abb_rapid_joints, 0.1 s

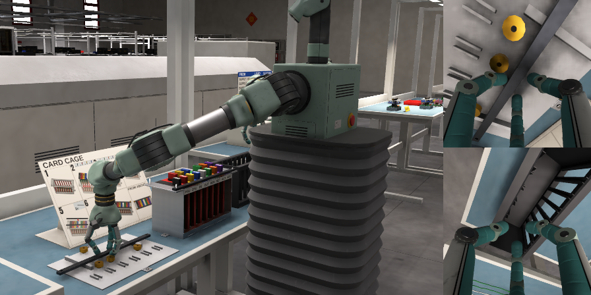R joints 108 63 -120 102 -111 88 -168, 466 -389 250, 1 1 -100, 100 -1 1, 30, tips 0 -23 147, 20 12 146, -20 11 147. L joints 54 52 -79 70 -127 79 56, 499 430 22, 0 0 -100, 51 86 0, 35, tips 0 26 146, 22 -13 146, -22 -13 147. Torso joints 455. Base. Camera -562 1376 627, 55 -81 -20, -83 -56 2
T_ROB_R: MoveAbsJ [107.7,62.5,-119.9,102.3,-110.7,87.9,-168.2], vmax, fine, tool0;
T_ROB_R: g_MoveTo 30.0;
T_ROB_R: Set_thumb [0.0,-23.0,146.5];
T_ROB_R: Set_index [19.8,11.7,146.1];
T_ROB_R: Set_middle [-20.1,11.3,146.7];
T_ROB_L: MoveAbsJ [54.4,51.9,-78.5,70.1,-127.3,78.5,55.9], vmax, fine, tool0;
T_ROB_L: g_MoveTo 34.9;
T_ROB_L: Set_thumb [0.0,25.6,146.3];
T_ROB_L: Set_index [21.8,-12.7,146.5];
T_ROB_L: Set_middle [-22.0,-12.9,146.6];
Set_torso [454.9];
Set_base [0.0,0.0,0.0];

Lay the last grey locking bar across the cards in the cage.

T_ROB_R: g_MoveTo 30.2;
T_ROB_R: Set_index [19.1,11.6,146.3];
T_ROB_R: Set_middle [-20.4,11.4,146.8];
T_ROB_L: MoveAbsJ [54.3,51.9,-78.5,70.1,-127.3,78.4,56.0], vmax, fine, tool0;
T_ROB_L: g_MoveTo 33.6;
T_ROB_L: Set_thumb [0.0,23.6,146.3];
T_ROB_L: Set_index [20.0,-11.7,146.5];
T_ROB_L: Set_middle [-20.0,-11.4,146.6];
Set_base [-0.2,-0.2,0.0];
